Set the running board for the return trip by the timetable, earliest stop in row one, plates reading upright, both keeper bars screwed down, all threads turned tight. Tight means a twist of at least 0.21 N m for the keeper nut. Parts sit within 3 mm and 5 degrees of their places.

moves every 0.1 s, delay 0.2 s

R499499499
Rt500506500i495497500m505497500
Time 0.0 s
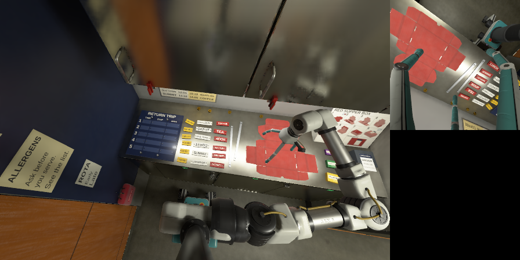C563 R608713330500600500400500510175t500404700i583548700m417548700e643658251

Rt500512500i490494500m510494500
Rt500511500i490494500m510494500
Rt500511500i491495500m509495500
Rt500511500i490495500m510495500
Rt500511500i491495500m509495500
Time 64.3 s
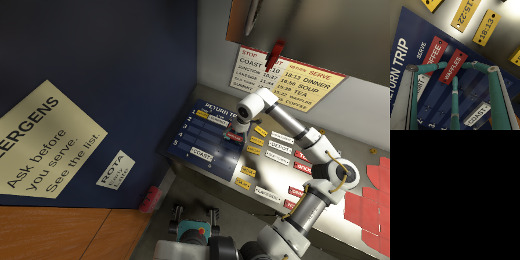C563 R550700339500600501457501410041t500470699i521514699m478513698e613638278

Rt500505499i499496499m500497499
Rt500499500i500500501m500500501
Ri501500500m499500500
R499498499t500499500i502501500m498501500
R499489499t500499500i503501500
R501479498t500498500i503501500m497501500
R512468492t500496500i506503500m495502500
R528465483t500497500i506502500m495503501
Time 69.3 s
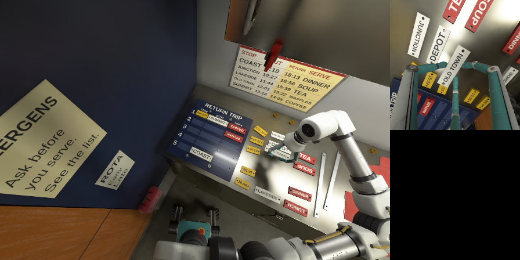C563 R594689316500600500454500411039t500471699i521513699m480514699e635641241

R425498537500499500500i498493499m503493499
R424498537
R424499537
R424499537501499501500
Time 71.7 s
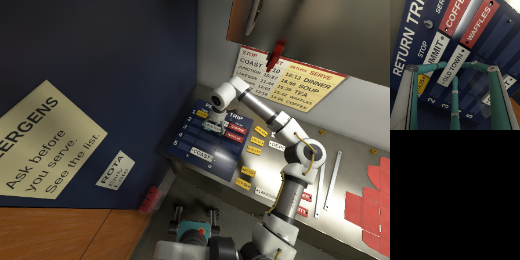C563 R523698351499600501456501410040t500470699i521513699m479513699e592635294

hold
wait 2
R499499499t500505499i499497499m501497499
Rt500499500i500500501m500500501
Ri501500500m499500500
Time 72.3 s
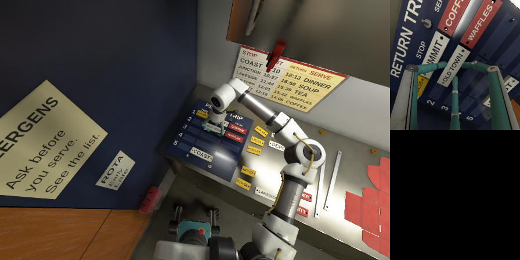C563 R523700351499600501456501410040t500470699i521513699m479513699e592636294

R499498499t500499500i502501500m498501500
R499489499t500499500i503501500m497501500
R502479498t500498500i503501500m497501500
R514468494t500495500i506503500m493503500
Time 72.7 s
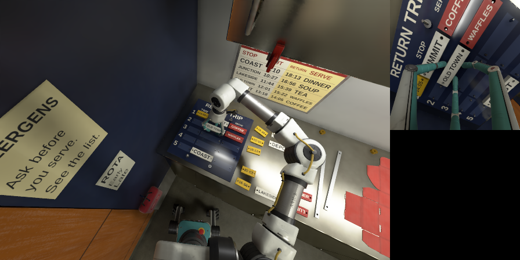C563 R524699351499600501456500410044t500468699i523514699m477514699e592636294

R530464489t500497500i506503500m494503500
R549472484t500499500
R564484479t500501500
R573494477e550503460
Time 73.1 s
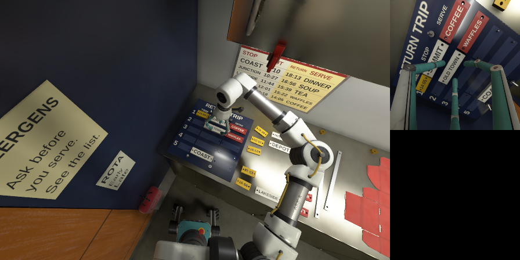C563 R532689349499600501456501410056t500464699i529517699m470517699e598632289

R576498476499500499500
R575499475
R574500476
R570506477
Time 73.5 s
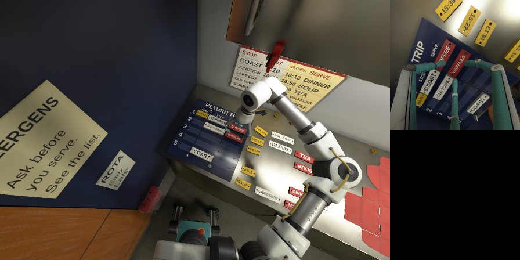C563 R557688342499600501456501410056t500465699i530517699m470517699e615633275

R562512480
R543520485499500499500
R523523491
R508517496
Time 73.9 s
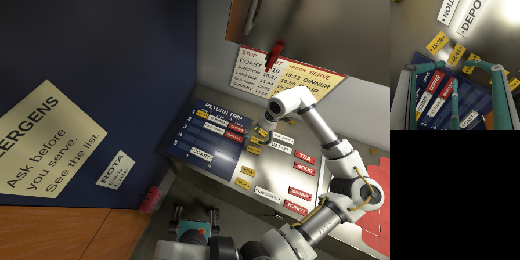C563 R579693335499600500456500410056t500465699i530517699m470517699e626638262

R501508499
hold
hold
hold
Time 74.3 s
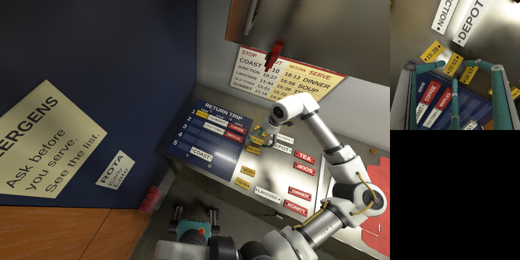C563 R581697335500600500456500410056t500465699i530517699m470517699e627640260

R498505499500501500500
R498510499
R498514499
R499514499
R499511499
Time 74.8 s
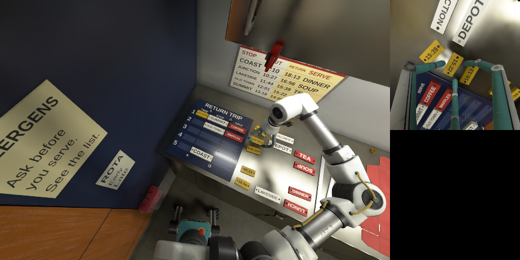C563 R581699335500600500456500410056t500465699i530517699m470517699e627641260

R499508499
hold
hold
hold
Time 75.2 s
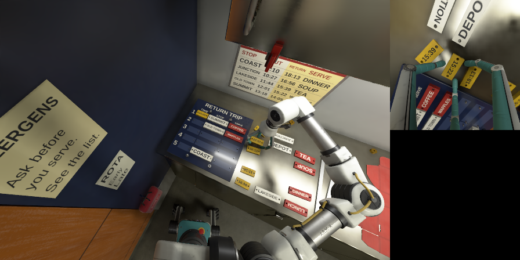C563 R581703335500600500456500410056t500465699i530517699m470517699e628643260

hold
Rt500505500i496498500m504498500
hold
Rt500505500i497498500m504498500
Rt500505500i497498500m504498500
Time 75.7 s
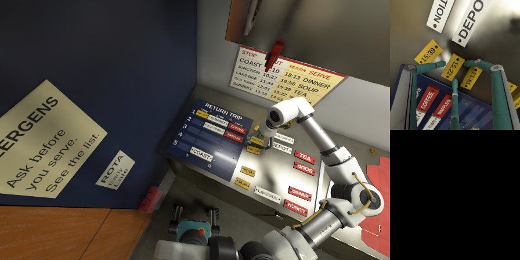C563 R581703335500600500456500410048t500470699i526515699m474515699e628643260

Rt500501500i497498500m504497500
Rt500502500i499499500m502498500
Rt500506498i494496498m506496498
Rt500509498i492495498m508495498
R499494499
R499483499t500509498i494494499m506493498e499493500
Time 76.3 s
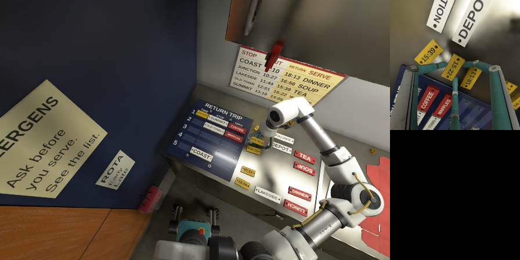C563 R581703335500600500456500410042t500472699i522515699m478515699e628643260

R494470501500495500500i496494499e495486505
R486457504500486500500t500508498
R473458510500471500500
R460470516500456500500
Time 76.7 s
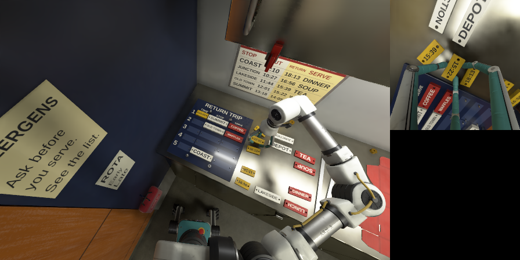C563 R579695335500600500461500408040t500472699i521514699m479514699e626639261

R450486520500445500500i496493498m503493498
R445495521500439500500
R444498522500437500500
R444498522500436500500i498493499m503493499e465497536
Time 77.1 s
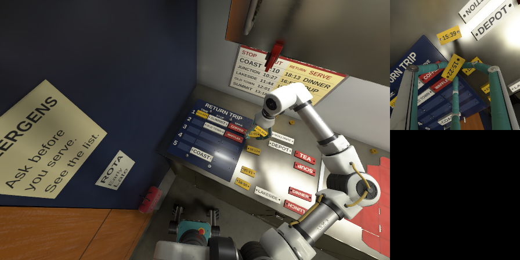C563 R567688340500600500508500400040t500471699i521514699m479514698e617635272

R443498522501436501500e463498535
R443499522501436501500e462497532
R444499521501436501500i494496498m506495498e460501532
R444499521501436500500e457501531
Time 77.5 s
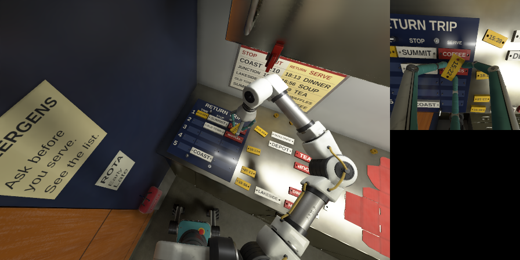C563 R549688348500600499573500432040t500471699i522513699m479513699e605634284

R444499522500436500500e455503529
R444498522500436500500e451501528
R444498521501436501500i496494499e451500525
R444499521501436501500
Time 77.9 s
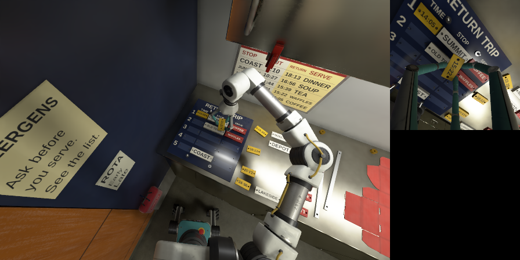C563 R530688355500600499600500500039t500471699i520514698m480514698e589634295

R446502521501438501500
R448507520501441500500
R457514516501452500500
R472520510501468500500
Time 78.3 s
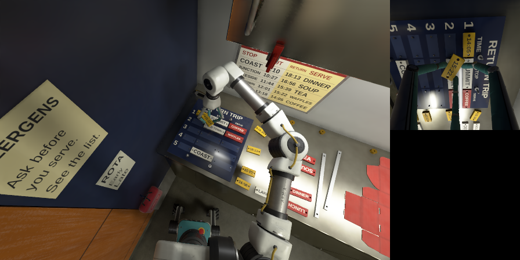C563 R510689364500600499568501573039t500471699i520514698m480514698e572634302

R486519504501483500500m504493499
R495513501
hold
hold
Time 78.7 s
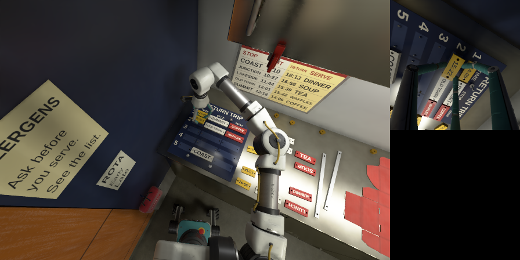C563 R504695367500600500545500589039t500471699i520514698m480514699e566637304

Ri497493498
hold
hold
R500500498499500501500
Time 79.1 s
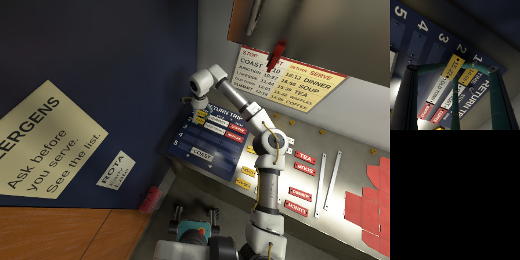C563 R503696367500600500544500590039t500471699i520513698m480514699e566637304

R500502497
hold
R500502498
R499503498
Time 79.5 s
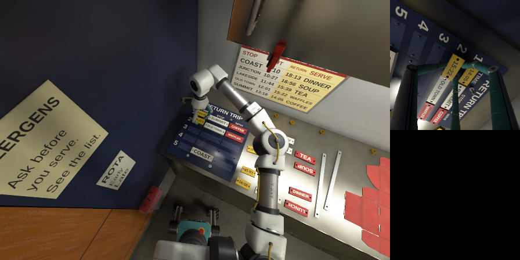C563 R503697366499600499544501590039t500471699i520513698m480514699e566638304

R499506499
R499508499i498494499m504493498
R499507499
hold
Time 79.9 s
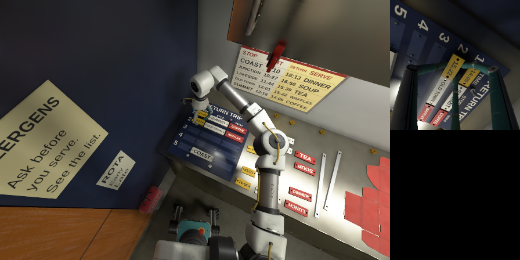C563 R503698366499600499544501590039t500471699i520513698m480514699e567639304

R499501499
R499500499
hold
hold
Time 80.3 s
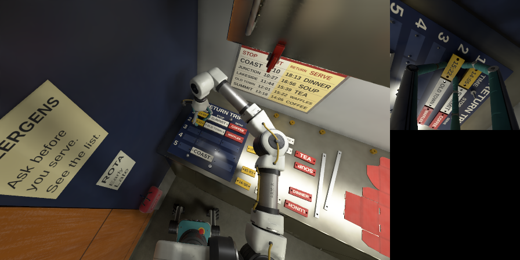C563 R503700366499600499544501590039t500471699i521513698m480513699e567640305

Rm503492498
Rt500505499i499497499m501496499
Rt500501500i500500501m500501500
Rt500499500i501500500m499501500
Rt500499500i502501500
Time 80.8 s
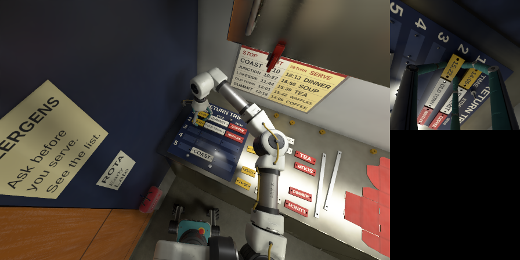C563 R503700366499600499544501590041t500470699i521514699m480515699e567640305

R499493499t500498500m498500500
R499483499t500497500i503501500m497501500
R507472495500505500500t500495500i506503500m493503500
R522465489500515500500t500497500i506502501m493503501
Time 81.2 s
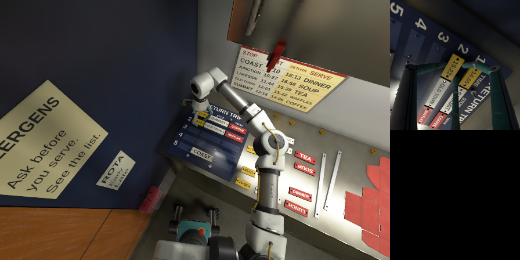C563 R503698366499600499544501590045t500467699i523515699m478515699e567639304

R542469482500528500500t500499500i504502501
R559480475500539500500t500501500
R570491470499547499500i501500500m499500500
R575496468499550499500i501500500
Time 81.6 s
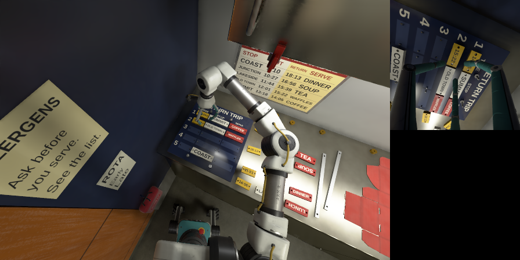C563 R518689361499600500571501570056t500465699i529517700m471518700e579635300

R576498467499552499500
R576499467499552500500
R575499467499552500500e559503455
R575500468499552499500
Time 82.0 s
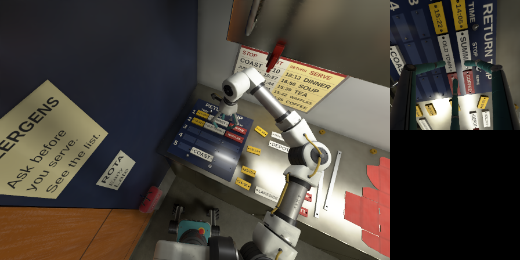C563 R541688351499600500597501525056t500465699i530517700m470518699e601636288

R575499468499552499500
R576499467499552499500
R576499467499552499500
R576499467499552499500
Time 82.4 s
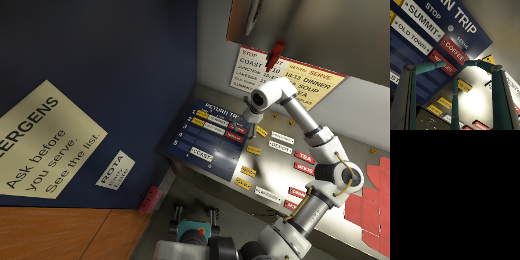C563 R570688340499600500591501458056t500465699i530517700m470518699e619637271

R576499467499552499500
R576499468499552500500
R576499468499552500500e525509448
R576499468499552499500e521507449
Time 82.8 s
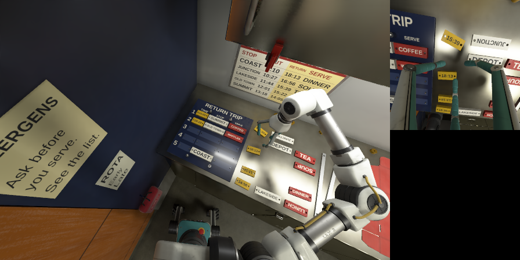C563 R596688329499600500550501413056t500465699i530517700m470518699e631641253

R576499468499552499500
R575499467499552499500
R572502468500549499500
R566508471500545499500
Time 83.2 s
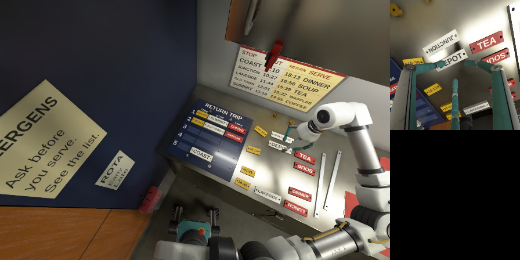C563 R622689319498600500491500400056t500465699i530517700m470518699e637643237

R552515477500536499500
R532523485499523499500
R515522493
hold
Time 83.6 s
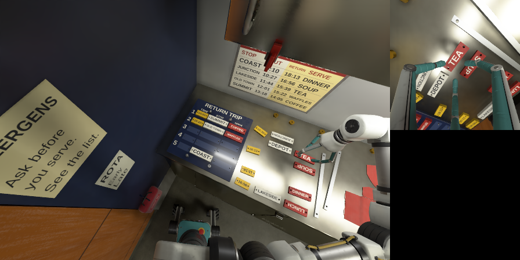C563 R637693312498600500455500411056t500465699i530517700m470518699e639647227

R500505499500501499500
R498500499
hold
hold
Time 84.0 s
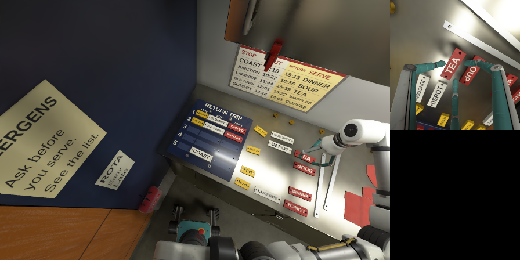C563 R639697312499600500452499412056t500465699i530517700m470518699e639648226

R498502499
R498506500501500499500
R499511500
R499512500
R499510499
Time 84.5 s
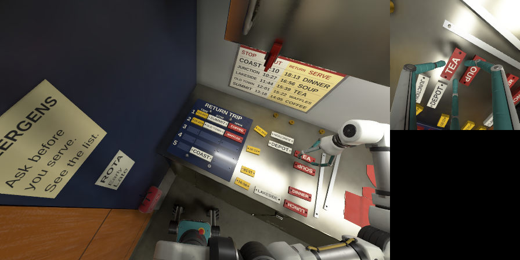C563 R639699312500600500452500412056t500465699i530517700m470518699e639648225

R499507499
R499504499
hold
hold
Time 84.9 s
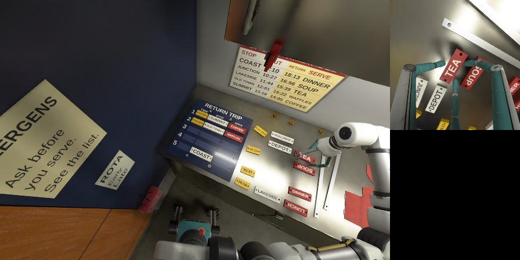C563 R639702312500600500452500412056t500465699i530517700m470518699e640649224

hold
Rt500502500i498499500m502498500
Rt500505500i496497500m504497500
Ri496497500m504497500
Rt500505500i496497500m504497500
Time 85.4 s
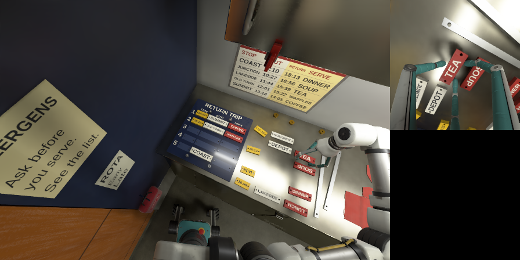C563 R639703312500600500452501412052t500468699i528516700m472516699e640649224

Rt500505500i496498500m504498500
Rt500503499i496498499m504498499
Rt500506498i491495497m508494497
Rt500507498i492494497m508494497
R498496499t500509498i494494498m507494498
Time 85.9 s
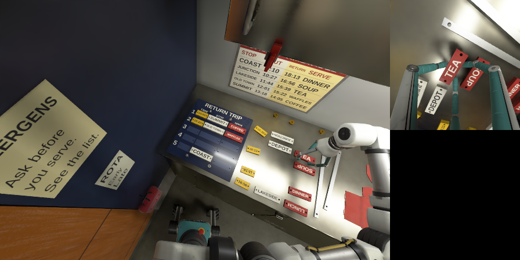C563 R639703312500600500452501412041t500471699i521514698m478514698e640649224

R498486499i496494499m505495499
R496474499i497494499m504494499
R484461501t500508499i497493499
R467456504e497487517
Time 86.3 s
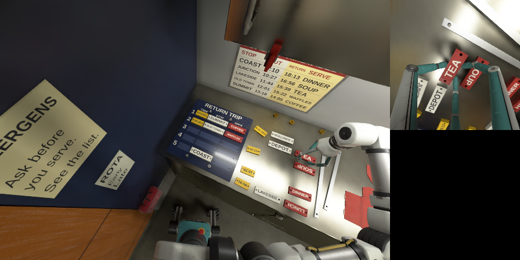C563 R638698312500600501452501412040t500471699i521513698m479514698e639649225

R444465508500499500500m503493499e496486520
R427480510
R416492512499498500500
R412497513
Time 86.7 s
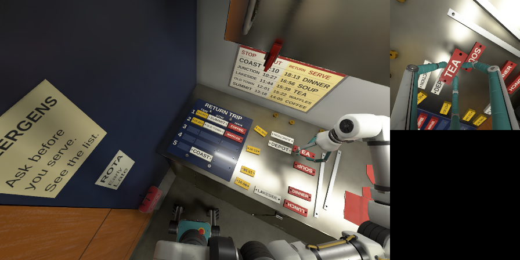C563 R624688315500600501453501412040t500470700i521513699m479513699e638644231

R411499513t500509498i498494499m502493499
R411499512500499501500e485488541
R412499511500499501500
R412498511
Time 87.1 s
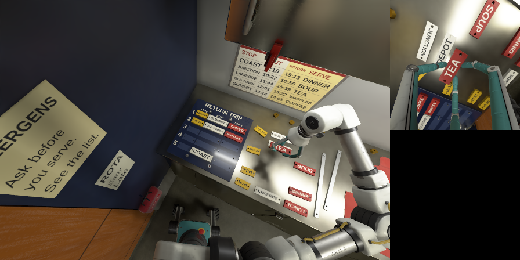C563 R594688319501600500454500411040t500470700i521513699m479513699e634641244

R411499512500498501500
R412500513
R414503512e464490552
R422507510
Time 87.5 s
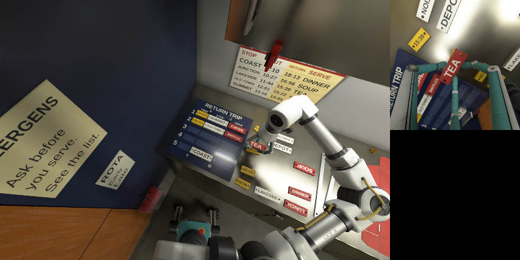C563 R565688323500600500455500410040t500470700i521513699m479513699e625637262

R443516507
R466522503
R486519501
R495510500501499501500
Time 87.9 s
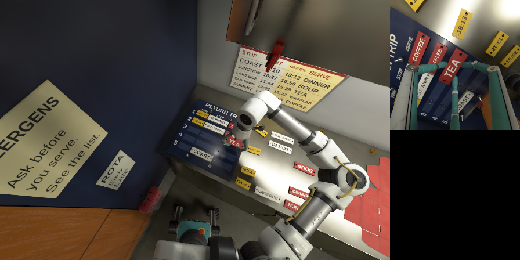C563 R544694326500600500456500410040t500470700i521513699m479513699e615635275

hold
hold
hold
R499501499501500499500
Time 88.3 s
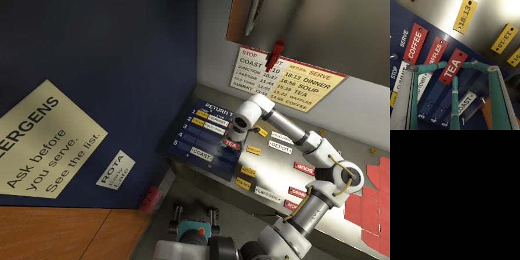C563 R543696326500600500456500410040t500470700i521513699m479513699e615637276

R499504498
R498506498501500498500
R498508499501500499500
R499508499
R499507499
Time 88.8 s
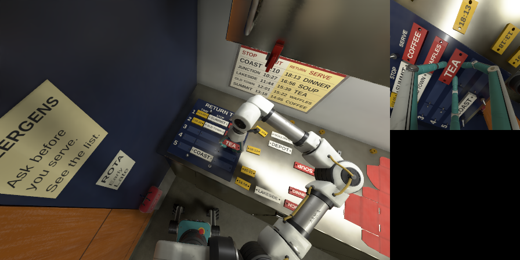C563 R543698326501600502456502410040t500470700i521513699m479513699e615637276

hold
R499501499
hold
hold
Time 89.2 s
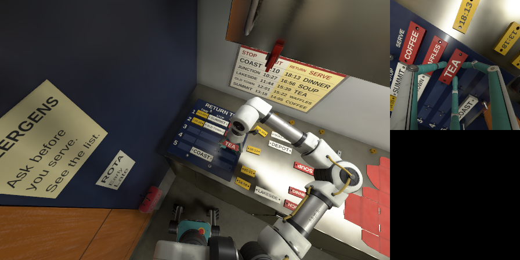C563 R543700326501600502456502410040t500470700i521513699m479513699e615638276

hold
Rt500505499i500497500m501497500
R499499499t500499500i500500501m500500501
Ri501500500m499500500
R499498499500501500500t500499500i501501500m498501500
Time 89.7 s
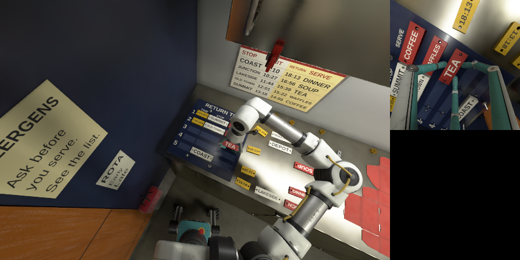C563 R543700326501600502456502410042t500468700i522513699m478513699e615638276

R499488499t500499500i502501500m497501500
R501477501t500498500i503501500m497501500
R515467507500503500500t500495500i506503500m494503500
R532465516500506500500t500498500i506503500
R552474525499510500500m496502500
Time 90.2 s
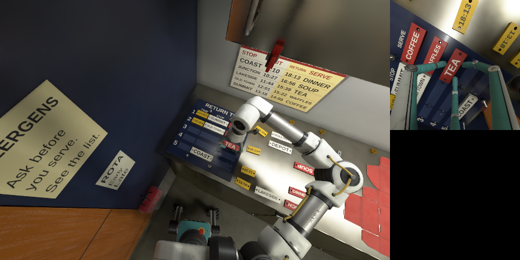C563 R545694327501600502455502411050t500465700i525515699m474515699e615636275

R564485532499513500500i502501500e514500483
R572494536499515500500e513501484
R574499536500515500500
R571504534500515500500
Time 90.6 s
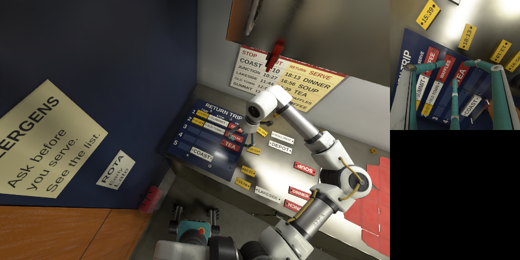C563 R561688336500600500445501416056t500465700i529517699m470517699e619635270

R564510531500513500500
R545519522500509499500
R525524512501505499500
R509518504
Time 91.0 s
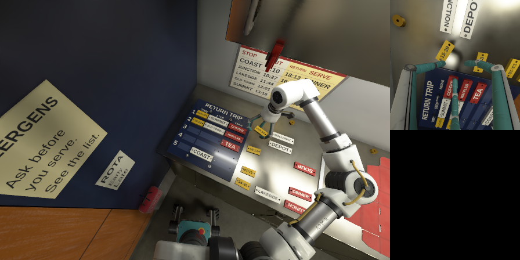C563 R586691348499600499431499427056t500465700i530517699m470517699e621637268

R502509501501501499500
R499502499
hold
hold
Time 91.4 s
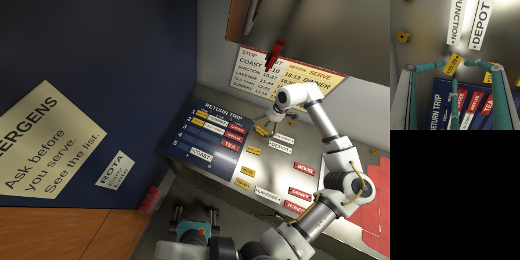C563 R589696349500600500430500429056t500465700i530517699m470517699e621639268

hold
hold
R498504500
R498510500
R499514500
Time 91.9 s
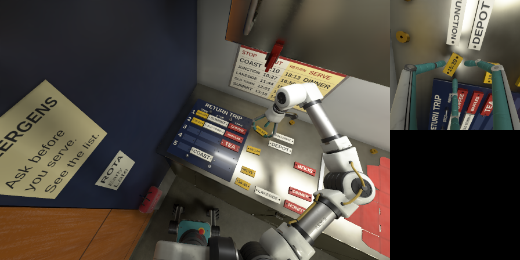C563 R588696349500600500430500429056t500465700i530517699m470517699e622639268

R499514500
R499511499
R499508499
R499504499
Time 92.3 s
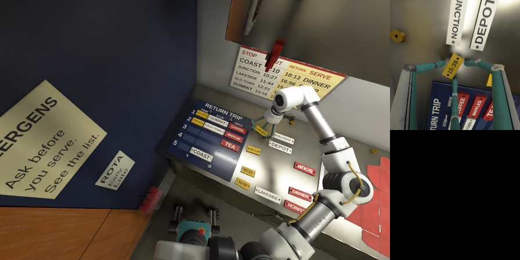C563 R588701350500600500430500429056t500465700i530517699m470517699e622641268

hold
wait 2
Rt500505500i496498500m504498500
hold
Rt500505500i496498500m504498500
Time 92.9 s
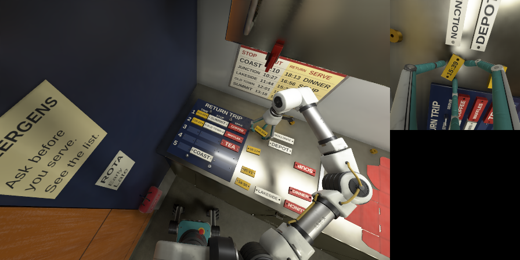C563 R588703350500600500430500429054t500466700i529517699m471517699e622642268

Rt500505500i496498500m504498500
Rt500501500i500499500m500499500
Rt500505499i496496499m505496499
Rt500508497i491494497m509494497
hold
